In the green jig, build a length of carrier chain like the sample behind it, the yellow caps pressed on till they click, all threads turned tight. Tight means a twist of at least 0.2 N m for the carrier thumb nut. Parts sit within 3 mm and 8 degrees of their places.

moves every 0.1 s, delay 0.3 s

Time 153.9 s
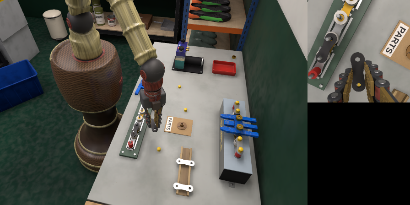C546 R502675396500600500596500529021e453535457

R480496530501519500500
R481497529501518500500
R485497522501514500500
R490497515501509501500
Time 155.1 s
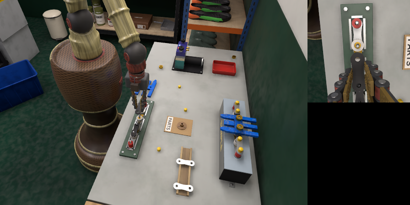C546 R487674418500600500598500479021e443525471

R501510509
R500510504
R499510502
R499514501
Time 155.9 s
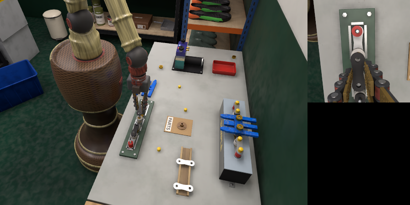C546 R488682423500600500598500479021e446528470

hold
hold
hold
R499499501
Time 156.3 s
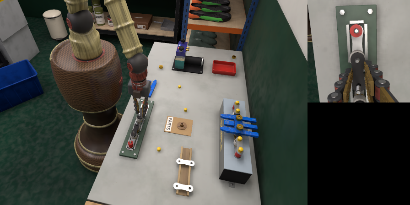C546 R488688423500600500598500479021e449531467

hold
R499499501
R499499501
hold
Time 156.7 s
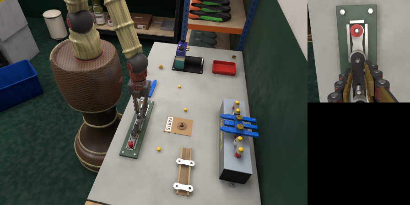C546 R488688423500600500598500479021e449531467

hold
hold
R500499501500501500513
hold
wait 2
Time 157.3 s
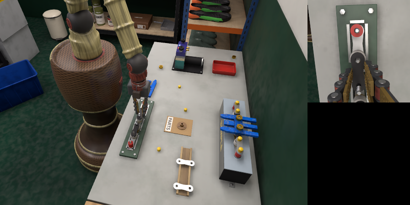C546 R488688423500600500598500479021e449532467

hold
R499498501
hold
hold
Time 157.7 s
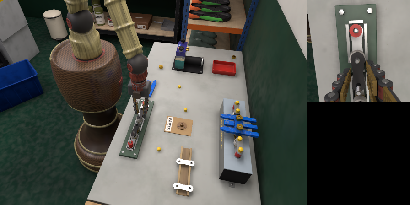C546 R488688423500600500598500479032e449532467

hold
R499498501
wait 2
R499489501
R499480502500500500540
R500474507500500499540
R501475516500500500540
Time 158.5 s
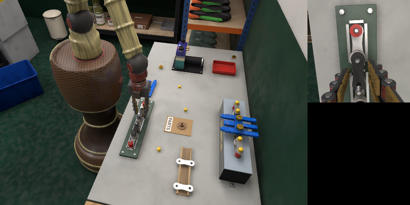C546 R488688423500600500598500479034e449532467

R502483530500501500540
R503494543500501500540
R504501551500501500540
R504503553501502500540
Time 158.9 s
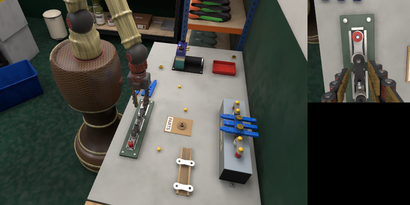C546 R488678427500600500598500478034e445526473

R504505554501502500540
R503507554501502500540
R504512552501502499540
R504516550501502499540
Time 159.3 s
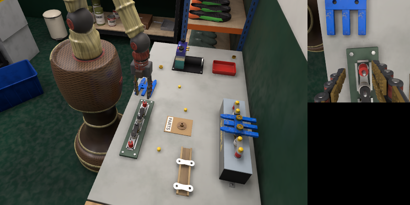C546 R490679449500600499597500476053e444523483

R503518546501501500537
R503516540501501500500
R502512529
R501507518
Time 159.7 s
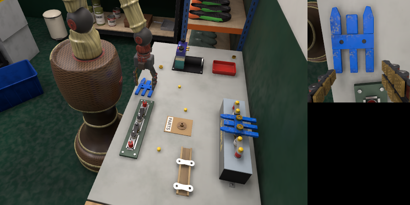C546 R492685470500600499596500473088e446523492

R499503508
hold
hold
hold
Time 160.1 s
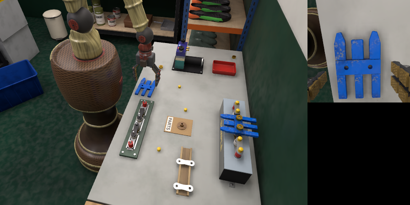C546 R493690481499600499596500473112e451525496

hold
hold
R500499499
hold
hold
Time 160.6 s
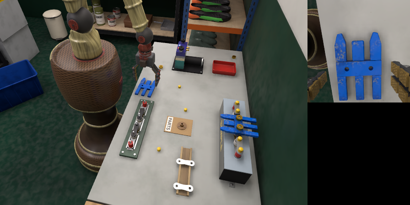C546 R492690481500600500596500473112e451525496

hold
R499504500
R499509500
R499514500
R499515500
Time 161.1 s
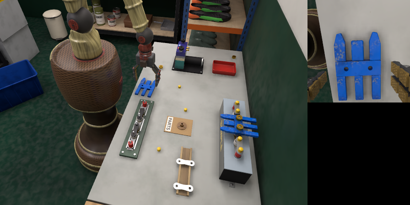C546 R493690481500600500596500473112e451526496

R499513500
R498508500
R499503500
hold
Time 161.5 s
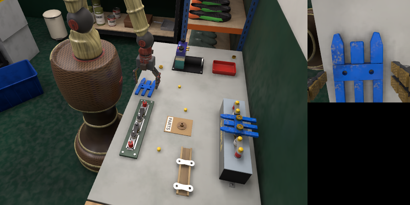C546 R493696481500600500596500473112e456529494

hold
R499498499500500500460
R499498499500501500460
R500498500500501500460
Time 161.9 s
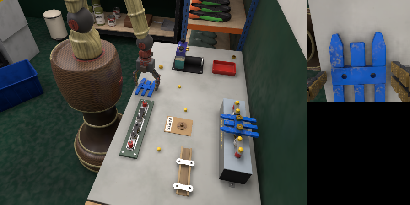C546 R493698481500600500596500473112e458531494

hold
R499499500
R499499499500500499460
R499499499500500499460
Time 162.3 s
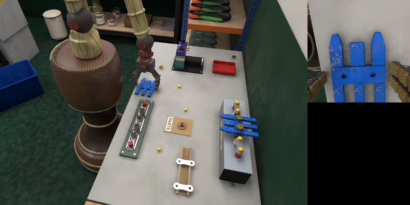C546 R493698481500600500596500472109e458531494

R499499500500500500490
R499499500500499500490
R499499500500499500490
hold
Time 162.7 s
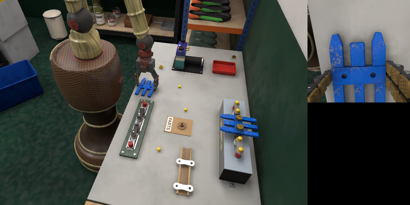C546 R493698481500600500596500472094e458531494

hold
hold
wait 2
R499490500
R499481498
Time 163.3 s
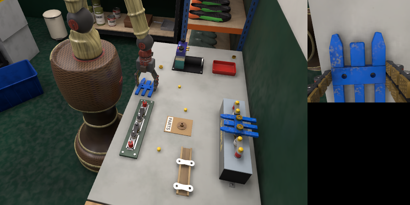C546 R493698481500600500596500473093e458531494

R499470492500496499500
R497466486500491500500
R498469478500486500500
R498477474500483501500
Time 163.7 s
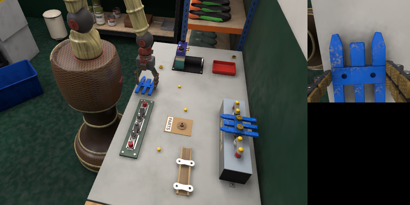C546 R493693481500600500596500473093e455528495

R499483472500482501500
R499486471499482500500
R497489472499482500500
R496491473499482500500
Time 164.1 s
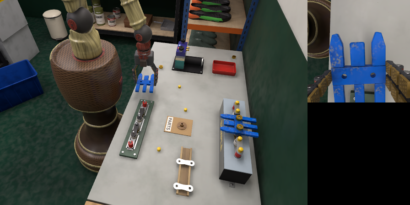C546 R492682472500600501600500495093e446522494

R497494473499482500500
R498495472499482500500
R498496472499482501500
R497496473499482501500
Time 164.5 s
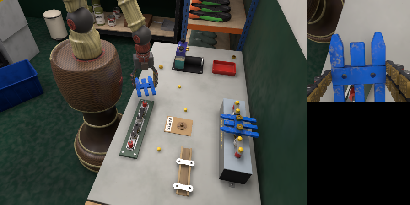C546 R491678460501600500598499522093e443521490

R497497473499482500500
R497496473499482500500
R498496473499482500500
R498496474499482500500
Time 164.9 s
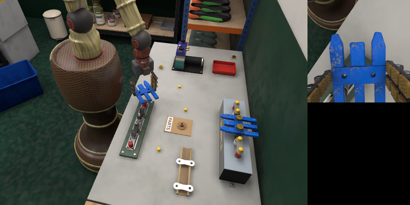C546 R491677448500600500588500548093e444522485

R498496474500482500500
R497497474500482500500
R498497473499482500500
R498496473499482500500
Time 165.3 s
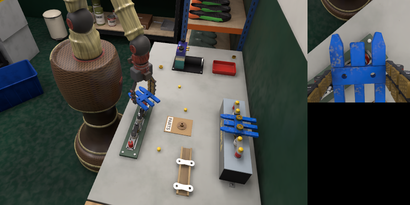C546 R490676436500600500572500570093e444523480

R497496474499482500500
R497496474499482500500
R497496474499482500500
R498496475499483500500
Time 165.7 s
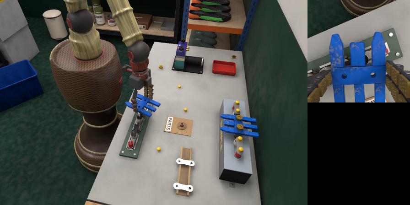C546 R490676424500600501550499586093e445525473

R499497480499486500500
R499497487499491500500
R499497494499495500500
hold
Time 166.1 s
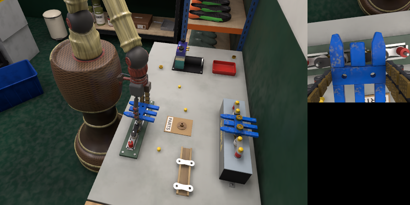C546 R489675413500600501526499596093e445527468

hold
hold
R499498501
hold
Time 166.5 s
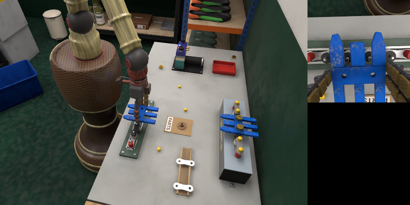C546 R489675410500600500520500598093e445528466

R499498502
hold
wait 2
R494500502500501500500
R489503504500502500500
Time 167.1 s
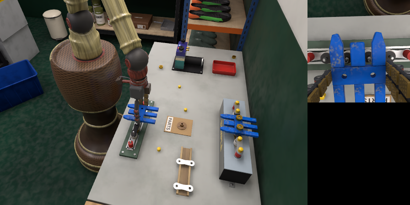C546 R489675410500600500520500598093e445528466

R488507504500502500500
R491509503
R496510501500501500500
R499510501
R499512501
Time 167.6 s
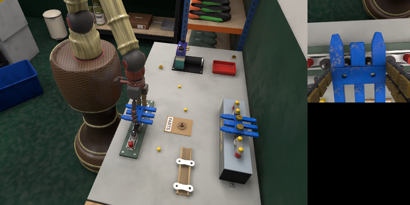C546 R486677411500600500522500598093e444528466

R499514501
R499513501
R499509501
R499504501
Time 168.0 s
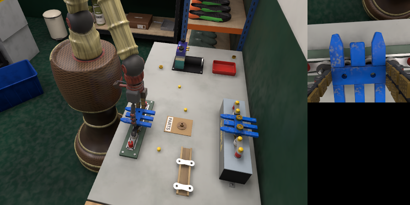C546 R485682411500600500523500597093e446531463

hold
hold
R499498502500500500511
hold
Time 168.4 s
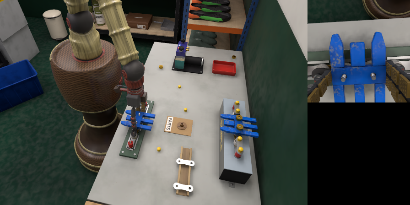C546 R485687411500600500523500597093e448533461

hold
hold
hold
hold
hold
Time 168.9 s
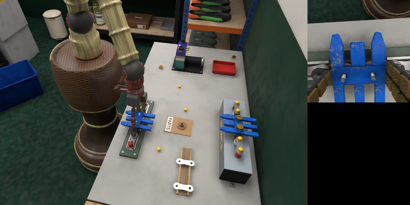C546 R485687411500600500523500597098e448533461

hold
R499491501
R499482501
R500472500
R502468498500500500460
